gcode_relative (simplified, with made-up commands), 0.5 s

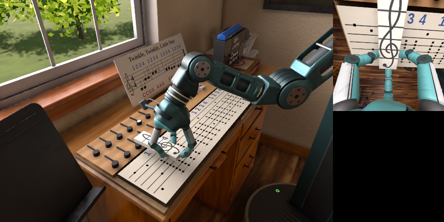R 586 -224 84, -1 0 -100, -99 12 1, 47, tips 0 -32 152, 29 17 152, -27 15 151. Base. Camera 873 187 528, -46 -71 -53, -83 56 -3

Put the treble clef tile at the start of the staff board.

G91 G1 X65.8 Y46.9 Z-11.5 A-0.2 B0.1 C-0.5 S32.7
M100 (index) 0.0 0.0 -1.0
